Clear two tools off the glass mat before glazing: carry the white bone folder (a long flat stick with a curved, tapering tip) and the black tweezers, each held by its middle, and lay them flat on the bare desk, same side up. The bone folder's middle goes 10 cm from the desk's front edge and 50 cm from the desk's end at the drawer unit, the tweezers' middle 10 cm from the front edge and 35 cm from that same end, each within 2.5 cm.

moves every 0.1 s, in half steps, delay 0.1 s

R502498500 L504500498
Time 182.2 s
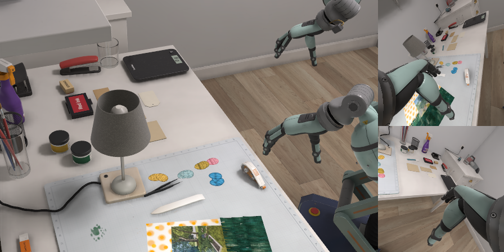C539 R591690575500600500407500537096t515488623i521606624m504606625r487607622e638646644 L569691464500600500593499462096t515512623i521394624m504394625r487393622e643696420

Lm500502500
Li498500500m500519499r500511501
Li496500500m500544485r500542494
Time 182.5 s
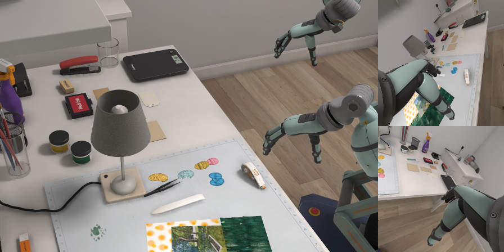C539 R590690575500600500407500537096t515488623i521606624m504606625r487607622e638646644 L569691464500600500593499462096t515512623i521394624m504394625r487393622e643696420

Li495500500m502555462r502563467
Lm502541456r503551448
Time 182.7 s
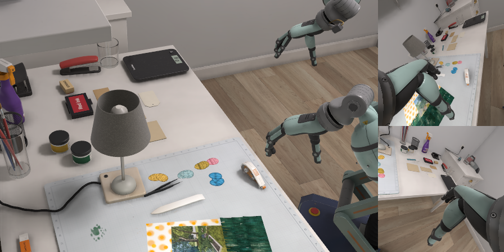C539 R590690575500600500407500537096t515488623i521606624m504606625r487607622e638646644 L569691464500600500593499462086t515512623i518395624m504428617r487423620e643696420

Li498500500m502517469r503523456
hold
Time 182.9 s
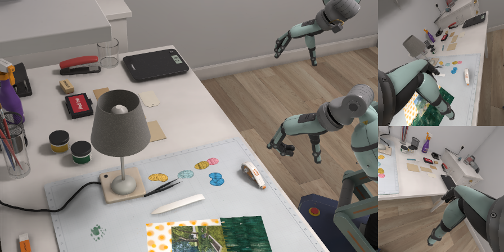C539 R590690575500600500407500537096t515488623i521606624m504606625r487607622e638646644 L569691464500600500593499462073t515512623i516395624m505452591r489457591e643696420

Lm500501494r500500492
Li499500500m500500496r500499496
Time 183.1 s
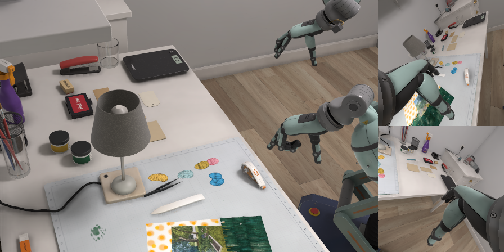C539 R590690575500600500407500537096t515488623i521606624m504606625r487607622e638646644 L569691464500600500593499462072t515512623i516395624m506456578r490460570e643696420

L492504500500502500500t500497501i500504501
L476516500500508502500t500493501i500507501
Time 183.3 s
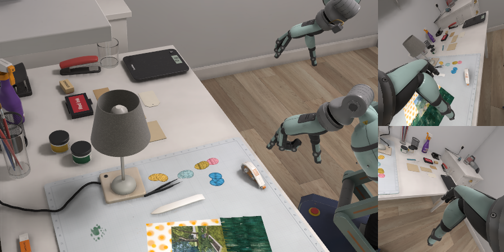C539 R590690575500600500407500537096t515488623i521606624m504606625r487607622e638646644 L568691464500600500593499462072t515512623i515395624m506456575r490460567e643695420

L452534502500514502500t500490501i500509501
L430550504498518502500t500489500i500510500
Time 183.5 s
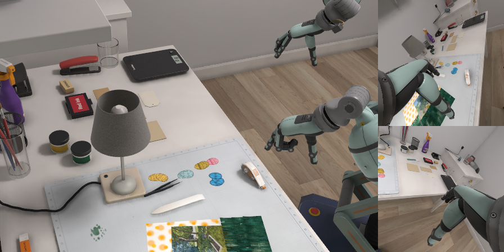C539 R591690575500600500407500537096t515488623i521606624m504606625r487607622e638646644 L565693465500600499591500459064t515507624i515401625m506456575r490459566e642695420

L418558504498522502500t500491499i500510496
L414562506498524504500t500491494i500510491
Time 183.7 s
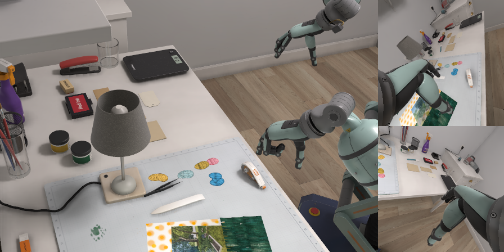C539 R590690575500600500407500537096t515488623i521606624m504606625r487607622e638646644 L556699465500600498588499452053t515500624i515408625m506456575r490459566e639692419

L416560506500524504500t500489488i500510487
L422560502500522504500t501489484i501509486e440462512
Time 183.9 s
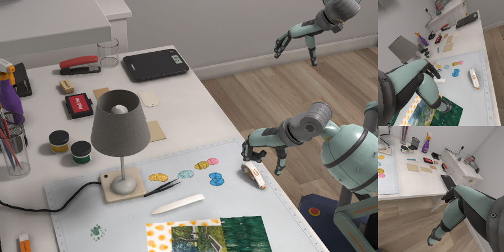C539 R590690575500600500407500537096t515488623i521606624m504606625r487607622e638646644 L546706466499600498583500444043t516494621i515415619m506456575r490459566e635688419

L426558496498520504500t501490488i501509491e436480524
L428554496498518504500i500503496
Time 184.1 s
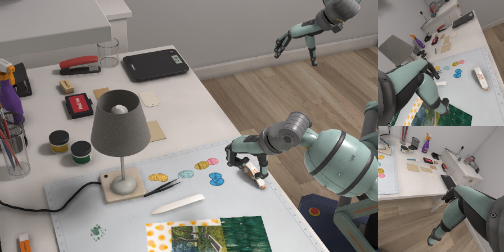C539 R591690575500600500407500537096t515488623i521606624m504606625r487607622e638646644 L538713466498600497578500438032t516486611i516422609m506456575r490459566e630685421

L428550498498518504500i500503500
L422556502500520506500t500496499i500503500
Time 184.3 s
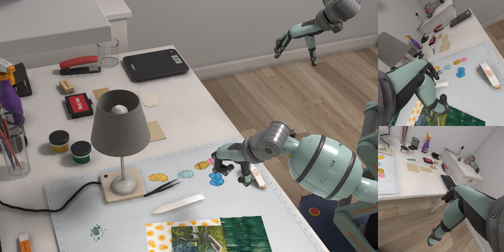C539 R590690575500600500407500537096t515488623i521606624m504606625r487607622e638646644 L529719466497600496574499433027t517482607i516424608m506456575r490459566e623686425

L418560504500522506500i501504499m500500499r500500499
L422558506498522504500t500500499i500501500
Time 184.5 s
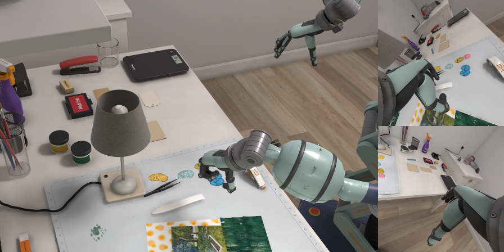C539 R591690575500600500407500537096t515488623i521606624m504606625r487607622e638646644 L520725466496600496568500427024t516480607i516426608m506456575r490459566e615691433

L430552508498520504500t500501500i500501500
L440546508498518504500t500496499i501505499m500500498r500500499
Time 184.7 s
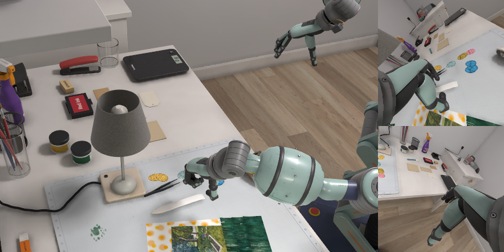C539 R590690575500600500407500537096t515488623i521606624m504606625r487607622e638646644 L512732467495600496562500422023t517480606i517427607m506456574r490459566e607692442

L454536506498514504500t500501500i500501500m500501500r500500501
L472522506500510504500t500501500m500500501
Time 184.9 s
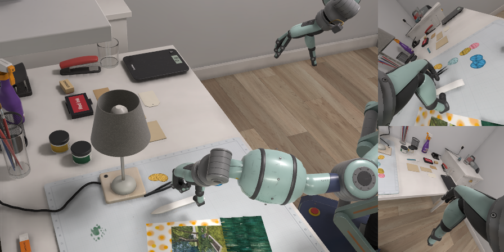C539 R590690575500600500407500537096t515488623i521606624m504606625r487607622e638646644 L505737468494600496557500418020t516478606i517430607m506456573r490459565e601691450

L492508504500504502500t500500501i499497501
hold
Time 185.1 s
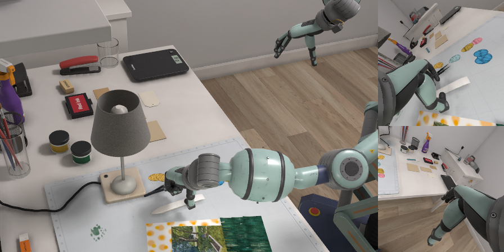C539 R590690575500600500407500537096t515488623i521606624m504606625r487607622e638646644 L502739468493600496554500416022t516480606i517429607m506456574r490459566e599690453

Lt500499500i500499500
hold
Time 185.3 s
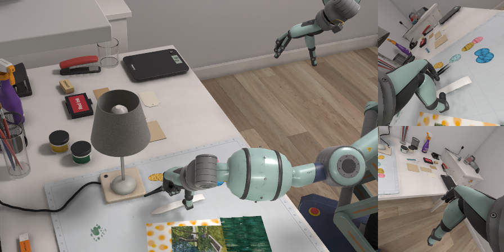C539 R590690575500600500407500537096t515488623i521606624m504606625r487607622e638646644 L502739468493600496554500416021t516478607i517428608m506456574r490459566e599690453

hold
hold
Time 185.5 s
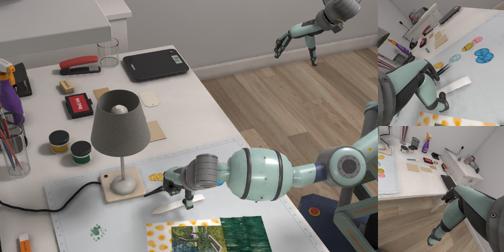C539 R590690575500600500407500537096t515488623i521606624m504606625r487607622e638646644 L502739468493600496554500416022t517479606i517428608m506456574r490459566e599690453

L508496500
hold
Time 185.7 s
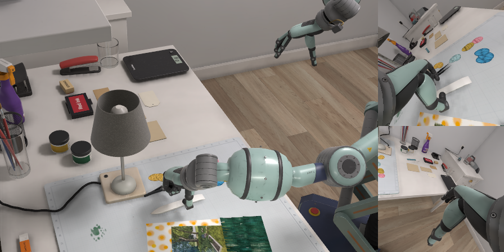C539 R590690575500600500407500537096t515488623i521606624m504606625r487607622e638646644 L502739468493600496554500416022t517479606i517427608m506456574r490459566e599690453

hold
hold
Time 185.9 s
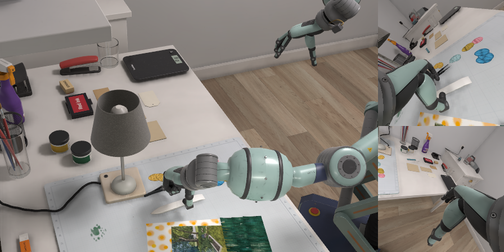C539 R590690575500600500407500537096t515488623i521606624m504606625r487607622e638646644 L502738468493600496554500416022t517479606i517427608m506456574r490459566e599690453

L510512500
L512526500
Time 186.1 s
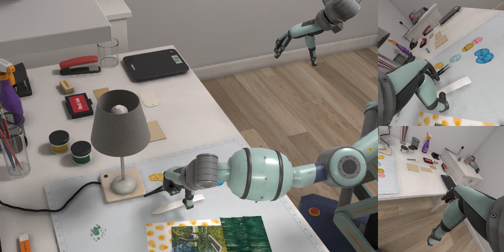C539 R590690575500600500407500537096t515488623i521606624m504606625r487607622e638646644 L502739468493600496554500416022t517479606i517427608m506456574r490459566e599690453

L512530500
L510526498
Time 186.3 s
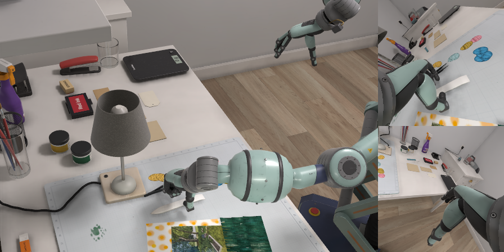C539 R590690575500600500407500537096t515488623i521606624m504606625r487607622e638646644 L503742468493600496554500416022t517479606i517427608m506456574r490459566e599691453

L510522500500502500500
L510516500
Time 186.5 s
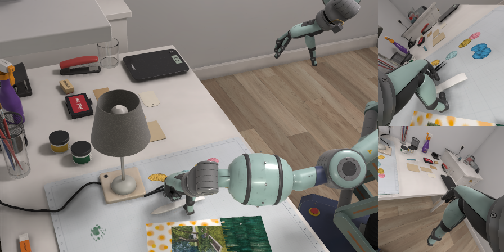C539 R590690575500600500407500537096t515488623i521606624m504606625r487607622e638646644 L503744468493600496554500416022t517479606i517427608m506456574r490459566e599692453

L510508500
hold
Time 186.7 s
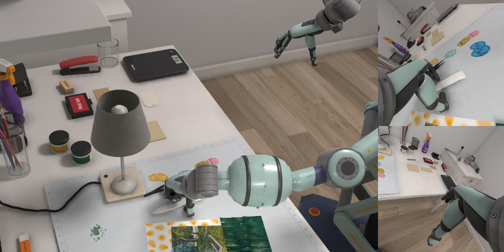C539 R591690575500600500407500537096t515488623i521606624m504606625r487607622e638646644 L503746468493600496554500416022t516479606i517428607m506456574r490459566e599692454

R502500498
hold
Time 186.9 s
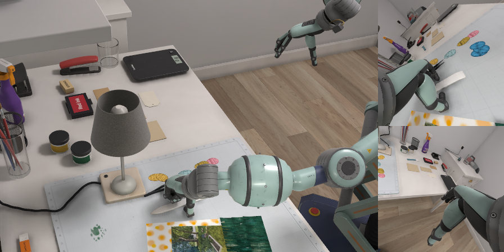C539 R591690575500600500407500537096t515488623i521606624m504606625r487607622e638646644 L503746468493600496554500416022t516479606i517428607m506456574r490459566e599692454

Lt501499501i500501501
L508506500t501496501i500504501
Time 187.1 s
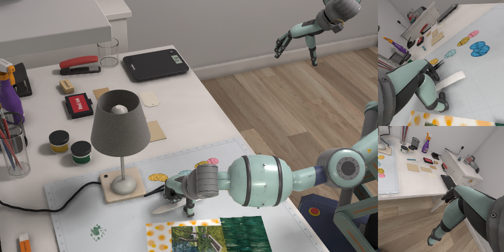C539 R591690575500600500407500537096t515488623i521606624m504606625r487607622e638646644 L503746468493600496554500416022t516479606i517428607m506456574r490459566e599692454

L508504500
Lt501496501i501504501
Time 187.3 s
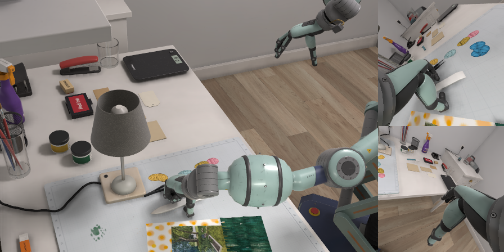C539 R591690575500600500407500537096t515488623i521606624m504606625r487607622e638646644 L503746468493600496553500416019t516477606i517430607m506456574r490459566e599692454

Lt501497500i501504500
Li501505500
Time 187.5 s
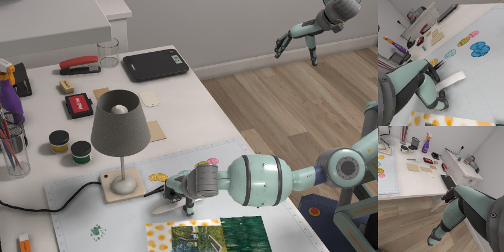C539 R591690575500600500407500537096t515488623i521606624m504606625r487607622e638646644 L503746468493600496553500415016t517475606i517432607m506456574r490459566e599692454

Lt500498500
Lt501498501i500504501
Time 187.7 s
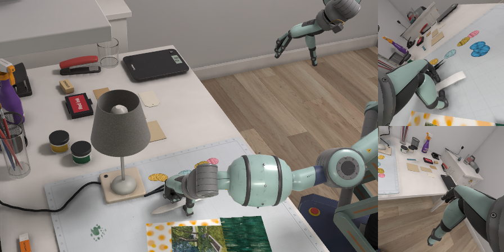C539 R591690575500600500407500537096t515488623i521606624m504606625r487607622e638646644 L503746468493600496553500415013t517473606i518435607m506456574r490459566e599692454

Lt501497501i500504501
Lt501497501i500504501
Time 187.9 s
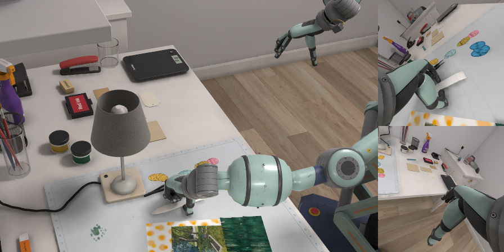C539 R591690575500600500407500537096t515488623i521606624m504606625r487607622e638646644 L503746468493600496553500415010t517472606i518437607m506456574r490459566e599692454

Lt500500499i500501500r500500499
Lt500496498i500503498m500500498r500500498
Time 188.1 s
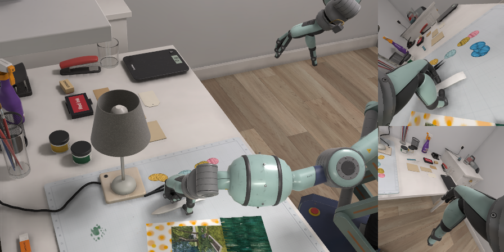C539 R591690575500600500407500537096t515488623i521606624m504606625r487607622e638646644 L503746468493600496553500415009t517471607i518438608m506456574r490459566e599692454

Lt500493497i501507497m500500497r500500497
Lt501492497i501507497m500500497r500500497
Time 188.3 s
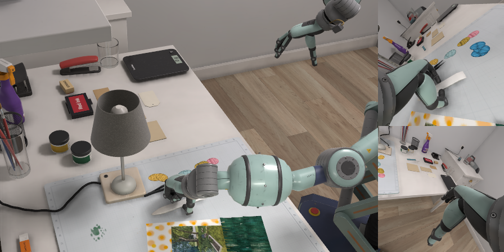C539 R591690575500600500407500537096t515488623i521606624m504606625r487607622e638646644 L503746468493600496553500415009t517471606i518438607m506456573r490459565e599692454

Lt501492497i502509497m500500497r500500497
L508504498m500500497r500500497
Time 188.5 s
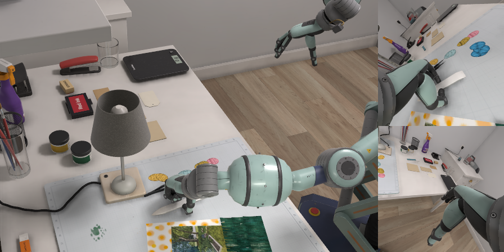C539 R591690575500600500407500537096t515488623i521606624m504606625r487607622e638646644 L503746468493600496553500415008t517470606i518438607m506456572r490459564e599692454

L508500498m500500497r500500497
L510496498m500500497r500500497
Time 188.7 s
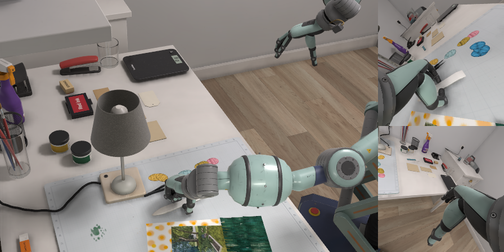C539 R591690575500600500407500537096t515488623i521606624m504606625r487607622e638646644 L503746468493600496553500415008t518470606i519437607m506456569r490459561e599692454

L510488498
L508480500m500500497r500499497
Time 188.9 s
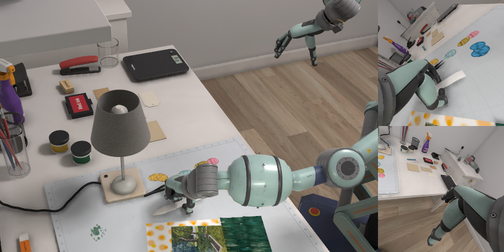C539 R591690575500600500407500537096t515488623i521606624m504606625r487607622e638646644 L503745468493600496553500415008t518470606i519438608m506456567r490459559e600692453

L506470500
L506468500i501510495m500500497
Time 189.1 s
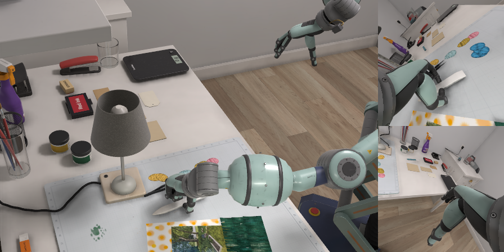C539 R591690575500600500407500537096t515488623i521606624m504606625r487607622e638646644 L503743468493600496554500416008t518469606i519438608m506456566r490459558e600691453

L508468500r499499499
L508474500
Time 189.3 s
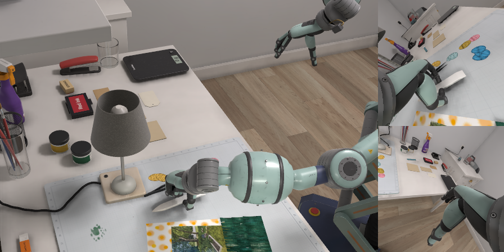C539 R591690575500600500407500537096t515488623i521606624m504606625r487607622e638646644 L503740468493600496554500416008t518469606i518438608m506456564r490458557e600691452

L508484500m500499499r499499499
hold
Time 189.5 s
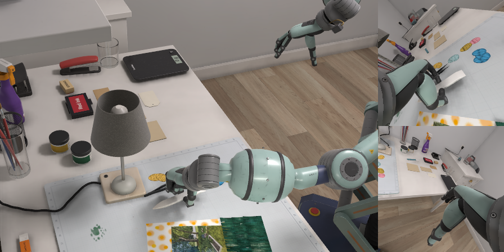C539 R591690575500600500407500537096t515488623i521606624m504606625r487607622e638646644 L503738468493600495554500416008t518470606i518438608m506456564r490458556e600690451

L506498500
hold
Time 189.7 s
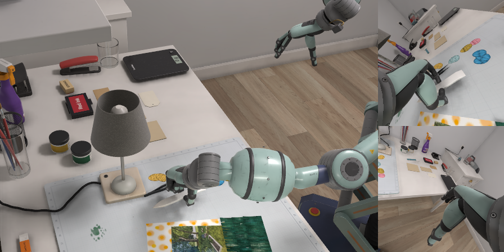C539 R591690575500600500407500537096t515488623i521606624m504606625r487607622e638646644 L503737468493600496554500416008t518470606i518438608m506455563r489457556e600690451

L506498504
L510496518
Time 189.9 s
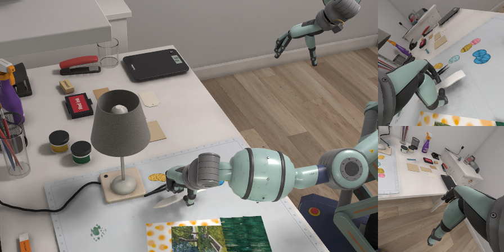C539 R591690575500600500407500537096t515488623i521606624m504606625r487607622e638646644 L503737468493600496554500416008t518470606i518438608m506455563r489457556e600690451

L512494536
L516490562
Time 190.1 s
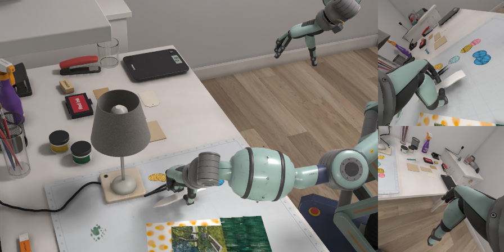C539 R591690575500600500407500537096t515488623i521606624m504606625r487607622e638646644 L504737469493600496554500416008t518470606i518438608m506455563r489457556e600691451

L518488586
L520488598
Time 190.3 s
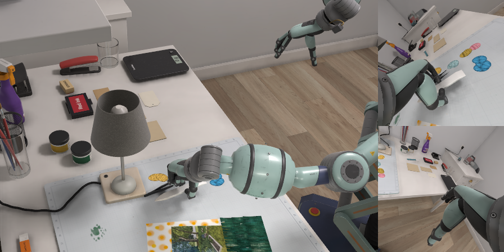C539 R591690575500600500407500537096t515488623i521606624m504606625r487607622e638646644 L505736476493600496554500416008t518470606i518438608m506455563r489457556e601693451

L522490602
L522492604
